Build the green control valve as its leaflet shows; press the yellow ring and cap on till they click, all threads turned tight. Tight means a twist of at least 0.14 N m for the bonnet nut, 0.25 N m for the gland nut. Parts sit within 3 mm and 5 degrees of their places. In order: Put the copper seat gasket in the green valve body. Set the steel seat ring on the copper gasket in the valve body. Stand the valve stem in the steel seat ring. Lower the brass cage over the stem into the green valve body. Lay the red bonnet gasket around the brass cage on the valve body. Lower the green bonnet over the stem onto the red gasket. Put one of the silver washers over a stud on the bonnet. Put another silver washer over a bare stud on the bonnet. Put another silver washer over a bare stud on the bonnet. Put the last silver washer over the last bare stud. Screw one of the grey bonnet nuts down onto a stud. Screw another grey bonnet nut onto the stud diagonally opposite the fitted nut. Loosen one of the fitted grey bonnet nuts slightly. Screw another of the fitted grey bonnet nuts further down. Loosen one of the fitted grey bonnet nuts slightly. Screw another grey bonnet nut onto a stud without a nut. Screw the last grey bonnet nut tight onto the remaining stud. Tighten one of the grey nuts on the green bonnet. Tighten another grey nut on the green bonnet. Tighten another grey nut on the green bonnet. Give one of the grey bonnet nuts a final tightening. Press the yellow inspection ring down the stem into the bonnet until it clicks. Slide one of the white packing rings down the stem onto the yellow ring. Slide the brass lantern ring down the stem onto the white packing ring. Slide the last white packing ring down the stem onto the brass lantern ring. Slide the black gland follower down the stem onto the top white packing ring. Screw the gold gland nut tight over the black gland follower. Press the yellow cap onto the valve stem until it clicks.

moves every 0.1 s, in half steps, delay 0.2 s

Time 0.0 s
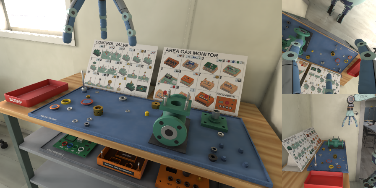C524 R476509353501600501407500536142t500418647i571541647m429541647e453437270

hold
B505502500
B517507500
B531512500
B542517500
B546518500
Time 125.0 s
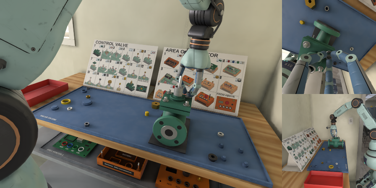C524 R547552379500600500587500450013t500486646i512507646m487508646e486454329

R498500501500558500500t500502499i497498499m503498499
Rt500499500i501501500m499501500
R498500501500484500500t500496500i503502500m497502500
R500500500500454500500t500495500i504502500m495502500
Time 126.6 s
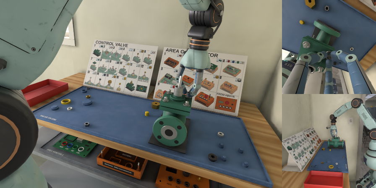C524 R547553379500600500587500450013t500486646i512507646m487508646e486454329

R500498500500556500500t500502499i497499499m503498499
Rt500499500i501501500m499501500
R498498501500484500500t500497500i503502500m497502500
R498500501500454500500t500495500i504502500m495502500
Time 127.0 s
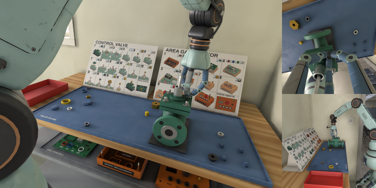C524 R547553379500600500542500409013t500486646i513507646m487508646e486454329

R500500500500426500500t500493500i506503500m494503500
R500500500500406500500t500503501i497498501m503498501
R500500500502398499500t500503501i496498501m504497501
R500500500502400499500t500504500m504498500
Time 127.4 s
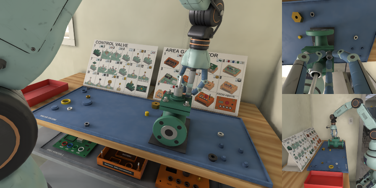C524 R547552379500600500561500421021t500482646i516509646m483510646e486454329

R500500500500428500500t500503500i497499499
R500502500500458500500t500504498i494497497m506497497
R500502500500482500500t500507496i490494494m511494494
Rt500508496i489493494m512493494
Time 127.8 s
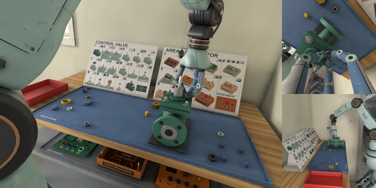C524 R547552379500600500599500486017t500484647i514508647m485509647e486454329

Ri490494494
R500498500
hold
hold
R500498500
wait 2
R500498500500536500500
R500498500500574500500
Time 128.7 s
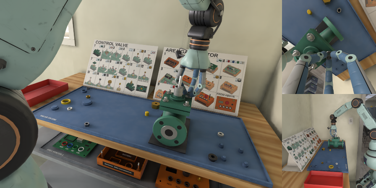C524 R547553379500600500600500494013t500486646i512507646m487508646e486454329

R500498500500594500500
R500498500500600500500t500509496i488494494m512493493
R500498500500598500500
R498498501498590501500t500506497i491495495m509494495
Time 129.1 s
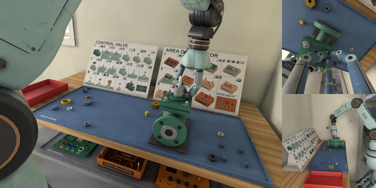C524 R547553379500600500591500459013t500486646i512506646m487508646e486454329

R498498501500558500500t500502499i497498498m503498498
R498498501500520500500t500498500i501500500m499500500
R497498499500484500500t500496500i503501500m497501500
R500498500500454500500t500495500i504502500m496502500
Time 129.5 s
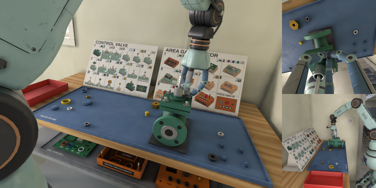C524 R547553379500600500542500409013t500486646i512507646m486508646e486454329

R500500500500426500500t500494500i506504499m494503500
R500500500500406500500t500503501i496498500m503498500
R500500500500398500500t500503501i496498501m503498501
R500500500500400500500t500504500i496498500m504498500
